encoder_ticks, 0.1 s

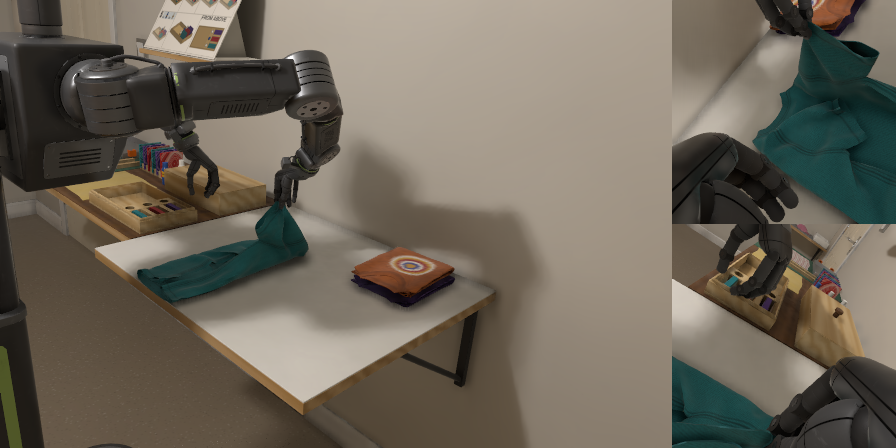R joints 100 28 -132 81 -21 34 111, 537 -70 943, -12 8 -99, 21 98 6, 0, tips 13 38 105, 19 45 106, 3 41 106, -10 38 102, -24 40 92. L joints 59 53 -76 120 60 -65 42, 435 124 939, -26 -4 -97, -86 47 21, 25, tips 13 -21 104, 18 -58 105, 3 -58 105, -10 -58 102, -23 -60 92. Torso joints 781. Base. Camera -318 -1037 1385, 69 63 -35, 69 -72 7
3181,2364,552,2965,1805,2440,3308,0,13,38,105,19,45,106,3,41,106,-10,38,102,-24,40,92,2723,2655,1184,3417,2725,1311,2529,25,13,-21,104,18,-58,105,3,-58,105,-10,-58,102,-23,-60,92,781,0,0,2048

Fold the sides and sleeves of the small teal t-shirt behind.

3181,2289,535,2930,1806,2428,3355,0,19,78,77,15,19,92,4,28,98,-10,38,102,-24,40,92,2723,2655,1184,3417,2726,1312,2529,25,13,-20,104,18,-58,105,3,-58,106,-11,-57,102,-23,-60,92,781,0,0,2048
